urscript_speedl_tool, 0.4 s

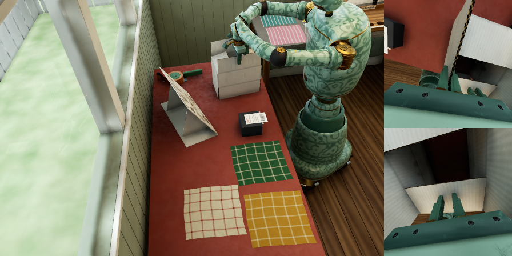R 205 1137 1764, 8 99 -13, -18 14 97, 21. L 148 1101 1638, -1 100 3, -19 -3 98, 3. Base. Camera 1353, -8 70 71, 99 11 0

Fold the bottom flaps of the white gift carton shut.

speedl(in_tool([0.003, 0.002, 0.026, 0.00, 0.00, 0.00]), a=5) # right
rq_move(207) # right
speedl(in_tool([0.000, 0.000, 0.000, 0.00, 0.00, 0.00]), a=5) # left
rq_move(255) # left
set_base([0.000, 0.000, 0.000])
